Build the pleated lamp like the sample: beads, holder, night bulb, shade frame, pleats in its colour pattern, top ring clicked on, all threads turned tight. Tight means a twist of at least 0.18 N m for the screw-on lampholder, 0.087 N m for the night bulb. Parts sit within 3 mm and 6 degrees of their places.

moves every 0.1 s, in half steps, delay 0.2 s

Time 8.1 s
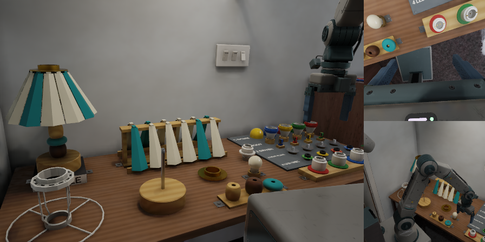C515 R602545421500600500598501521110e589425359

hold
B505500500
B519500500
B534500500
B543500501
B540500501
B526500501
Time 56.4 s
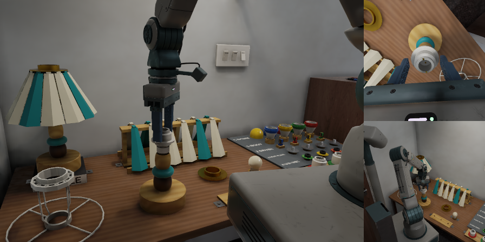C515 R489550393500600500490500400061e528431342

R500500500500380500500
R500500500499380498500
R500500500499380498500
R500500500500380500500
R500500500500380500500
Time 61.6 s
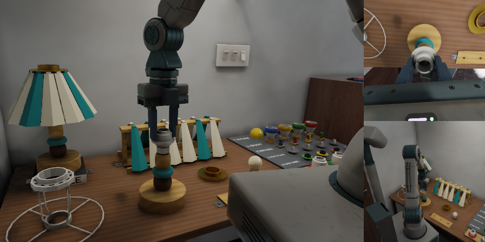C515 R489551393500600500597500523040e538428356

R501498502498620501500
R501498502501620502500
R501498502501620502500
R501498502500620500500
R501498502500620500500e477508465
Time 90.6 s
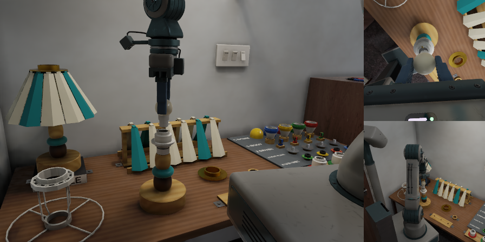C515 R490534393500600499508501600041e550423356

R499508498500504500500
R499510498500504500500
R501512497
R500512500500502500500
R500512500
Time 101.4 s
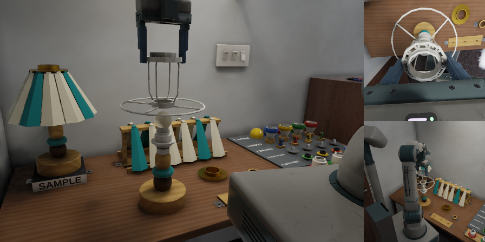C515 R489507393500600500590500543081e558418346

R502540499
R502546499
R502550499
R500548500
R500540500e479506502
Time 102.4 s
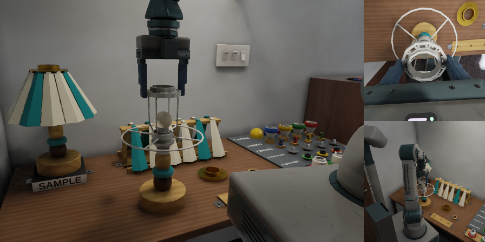C515 R489526393500600500590500543081e550421349

hold
hold
hold
hold
R500500500500500500519
hold
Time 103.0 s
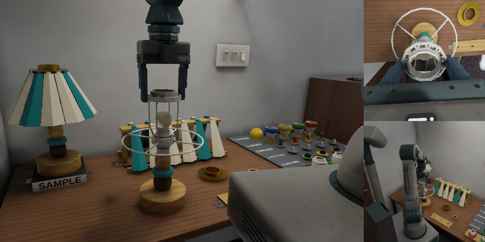C515 R489528392500600500590500543081e550421349

hold
hold
R500492500
R500478500
R501456502500500500460
R502436506500500500460
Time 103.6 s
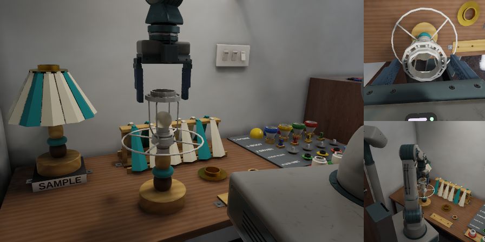C515 R489527392500600500590500543100e550421349

R507436517500500500460
R511454531500500500462
R521480553
R528496578
R536508594
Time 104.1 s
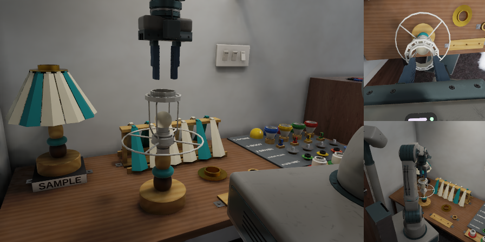C515 R491514398500600500590500544022e555419349

R537512603
R539516604
R540518606
R541522605
R539526604
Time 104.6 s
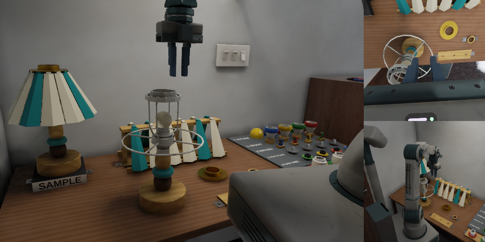C515 R500516421500600500590500544022e550423360

R537530603
R537532603502502499500
R538536600e479542565
R538540600
R537544598
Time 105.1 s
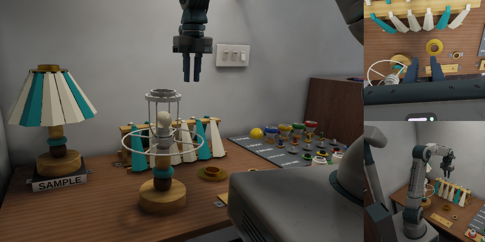C515 R509523447500600500590500543022e545432376

R537546598
R535548595
R534550593
R534548586
R529546575
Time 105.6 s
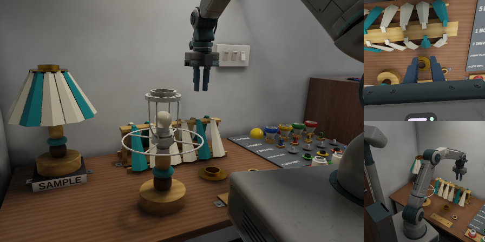C515 R519536474500600500590500543022e544447395

R521548556
R513556537
R507554522
R504542509
R501524502
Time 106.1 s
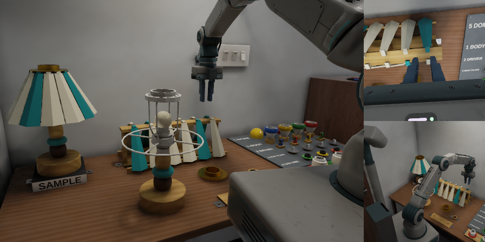C515 R524548487500600500590500543022e545460407

hold
hold
hold
hold
R503512501
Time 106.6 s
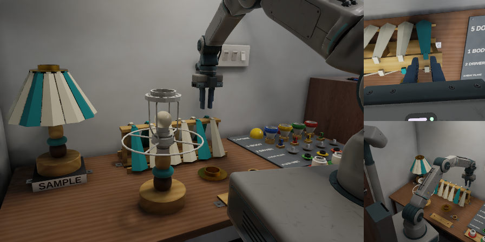C515 R524552487500600500591500543022e545461408

R504524499
R504532499
R504530499
R503524498
R502518499
hold
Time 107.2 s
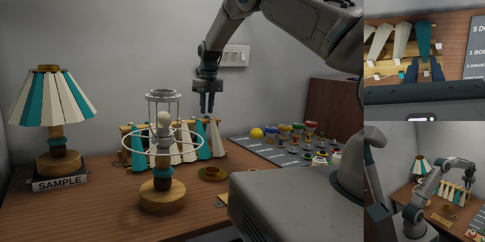C515 R525559487500600500591500543022e545464409

R500504500
hold
R500500500500500500487
hold
hold
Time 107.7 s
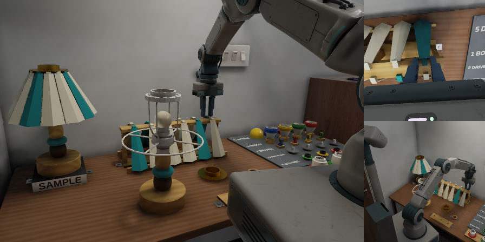C515 R525560487500600500591500543020e545464410

hold
R500490500
R500474500
R497446495
R488420486
R474400476500502500500
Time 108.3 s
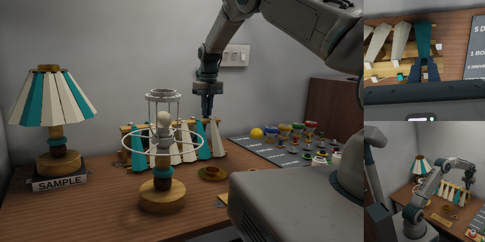C515 R525555487500600500591500542011e545462408

R463396467500504500500
R457400457500506500500e483450449
R454406446500508500500
R451414434500510500500
R450426422500514500500
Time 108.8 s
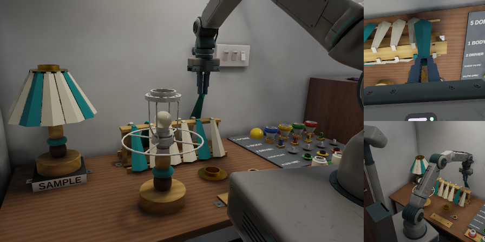C515 R517533479500600501592500540011e543449397

R454442410500518500500
R458456401500522500500
R460468394500522500500
R462476390500522500500
R463482388498522501500
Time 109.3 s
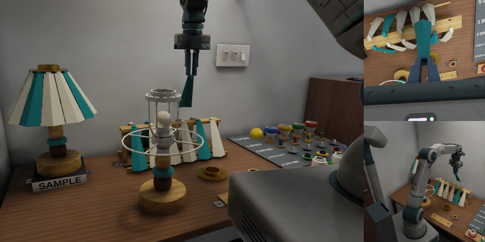C515 R505517458500600501597500526011e542435378

R465484386498524501500
R466486388500524500500
R466488388500522500500
R468492391500520500500
R472498401498520501500
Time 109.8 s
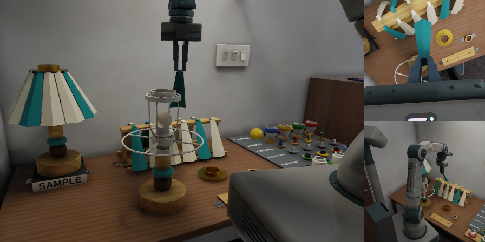C515 R497513429500600502600500506011e546425359

R475510413498516501500
R481526426500510500500
R488532443
R496530462500502500500
R499518481
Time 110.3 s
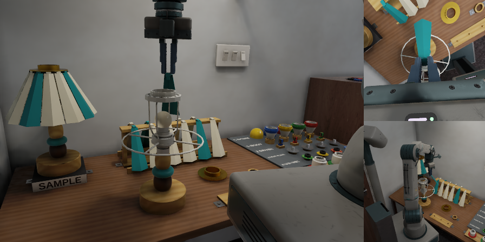C515 R490515407500600502600500493011e549422350

hold
hold
R500500500
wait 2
R500504500
R501510497
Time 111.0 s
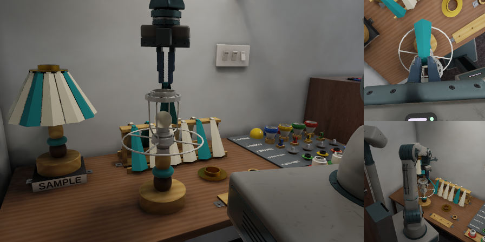C515 R490519403500600502600500492011e549421349

R501512497
R499510498
R500510500
R500510500
hold
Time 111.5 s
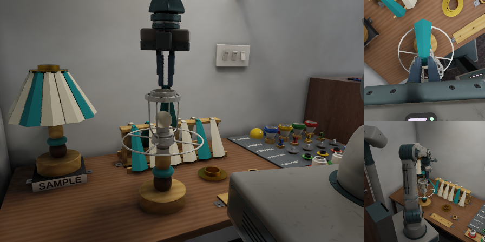C515 R490521403500600502600500492011e548422350

hold
R503500501
hold
hold
R500500500
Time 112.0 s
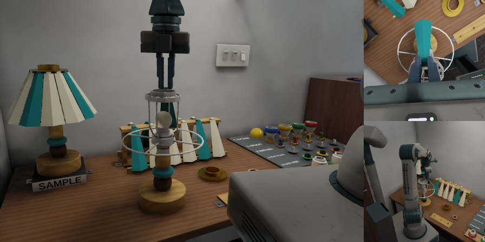C515 R490522403500600502600500492011e548422350

R500500500498500501507
hold
R500500500
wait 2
R500488500
R500472500500500500504
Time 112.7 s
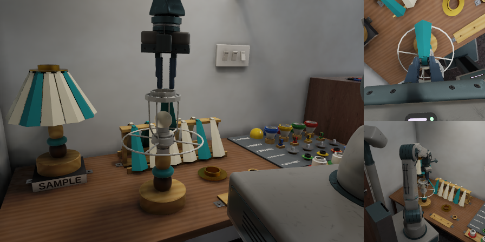C515 R490522403500600501600501492018e548422350

R497458507500498500500
R491456516500494500500
R480470531499490498500
R470488544499484498500
R459514561499480498500e443532533
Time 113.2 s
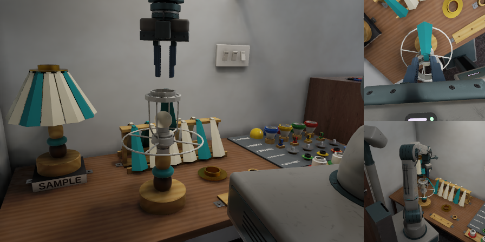C515 R488514406500600501600500496022e549422350

R454536572500476500500
R450554577500474500500
R450564577500474500500
R450570577500474500500
R452572576500474500500
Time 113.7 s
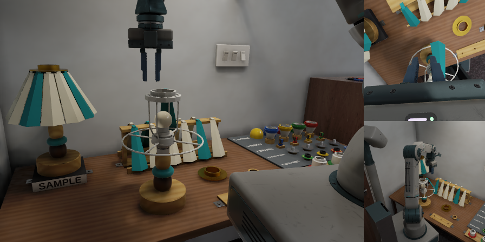C515 R477523423500600500599500516022e533433363

R451574574501476502500
R453574573501476502500
R457568562501478502500
R465560552500482500500
R476558536501488502500
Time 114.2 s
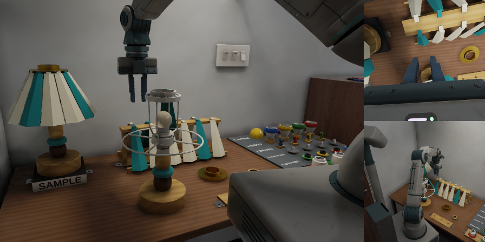C515 R465541441500600500593500537022e520452380

R487560523501492502500
R494552509
R498536504
R500518500
hold
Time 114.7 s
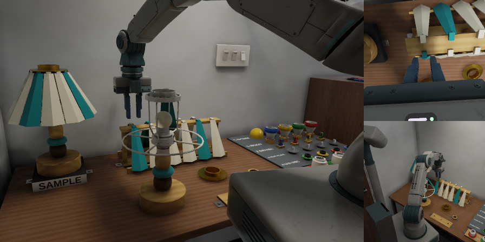C515 R461555446500600500590500543022e517463386

hold
hold
R500508500
R502516499
R502522499
R502518499
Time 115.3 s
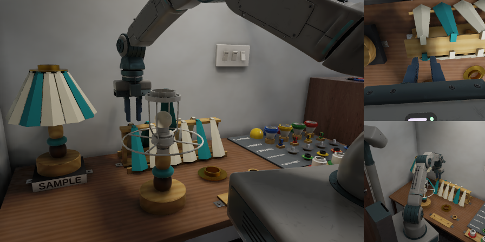C515 R461556446500600500590500543022e516464386

R502516499
R500512500
hold
hold
hold
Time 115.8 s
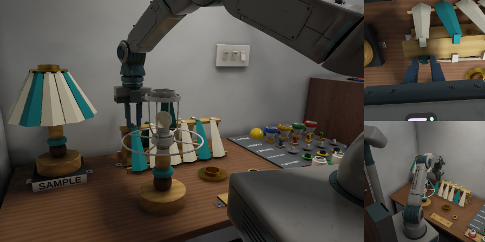C515 R461560446500600500590500543022e516465387

R503500501500500500487
hold
R500500500
hold
R500492500
R500476500
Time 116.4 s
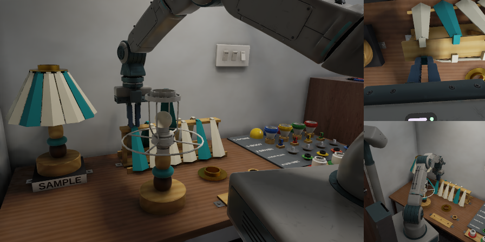C515 R461560446500600500590500543011e516465387

R497450495500504500500
R489422488500508500500
R479404476500516500500
R469398465500522500500
R467400455500526500500
